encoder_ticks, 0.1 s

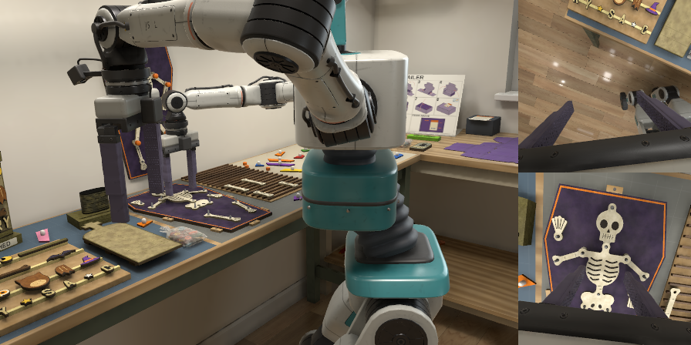R joints 78 45 -79 81 81 -91 65, 536 -295 46, 0 0 -100, -51 -86 0, 79. L joints -13 117 27 114 118 -90 34, 361 363 237, 0 0 -100, 0 -100 0, 128. Torso joints 324. Base. Camera 31 1057 478, 19 -95 -27, -98 -18 -4
2934,2565,1148,2966,2972,1015,2785,79,1898,3375,2356,3350,3396,1027,2433,128,324,0,0,2048

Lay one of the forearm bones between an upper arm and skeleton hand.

2932,2634,1162,3055,2985,999,2805,79,1899,3375,2356,3351,3396,1027,2433,128,324,0,0,2048
